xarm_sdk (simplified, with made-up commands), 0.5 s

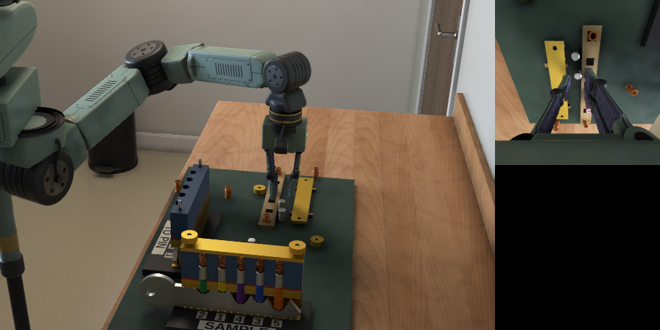R 703 67 65, 0 0 -100, -99 15 0, 24. Base. Camera 616 -1220 744, 1 90 -44, 100 0 2
arm.set_servo_cartesian([702.9, 67.1, 64.5, -179.8, 0.2, -98.6])
arm.set_gripper_position(167)
base.move(0.0, 0.0, 0.0)

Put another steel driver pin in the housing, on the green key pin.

arm.set_servo_cartesian([702.3, 65.9, 45.6, -179.8, 0.2, -98.6])
base.move(-0.1, 0.1, 0.0)
